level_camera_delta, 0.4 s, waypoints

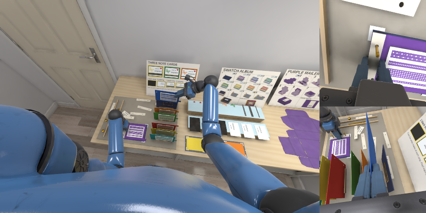R 108 609 481, -74 66 13, 14 -5 99, 5. L -261 837 334, 0 100 0, 99 0 -13, 21. Base. Head 11 57. Camera 860, 0 84 54, 100 0 0

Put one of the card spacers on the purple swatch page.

R500500501500500500495 L500502500500500500515 B500500500 E500500
